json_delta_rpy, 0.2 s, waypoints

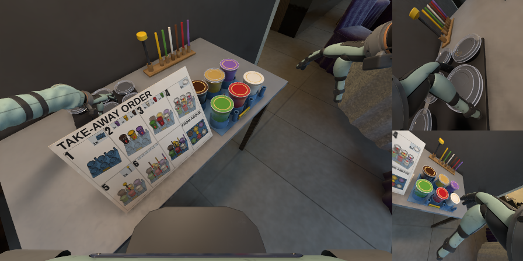R 419 -289 327, 0 0 -100, 97 25 0, 81, tips 9 -24 96, 19 102 98, 3 101 103. L 583 391 32, 0 0 -100, -96 29 0, 81, tips 19 17 100, 19 -93 101, 4 -102 98. Base. Head 0 52. Camera 109 0 583, 55 0 -83, 0 -100 0

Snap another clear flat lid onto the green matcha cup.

{"right": {"position": {"x": 0.0, "y": 0.1, "z": 0.1}, "rotation": {"roll": 0.1, "pitch": 0.0, "yaw": 0.0}, "thumb": {"thumb_x": -0.1, "thumb_y": -0.1, "thumb_z": -0.1}, "middle": {"middle_x": -0.1, "middle_y": 0.3, "middle_z": 0.1}}, "left": {"position": {"x": -0.9, "y": 0.2, "z": -0.7}, "rotation": {"roll": 0.0, "pitch": 0.1, "yaw": 0.0}, "thumb": {"thumb_x": 0.2, "thumb_y": -4.7, "thumb_z": 2.0}, "index": {"index_x": -0.2, "index_y": 6.0, "index_z": 2.0}, "middle": {"middle_x": 0.0, "middle_y": -0.5, "middle_z": -0.4}}}
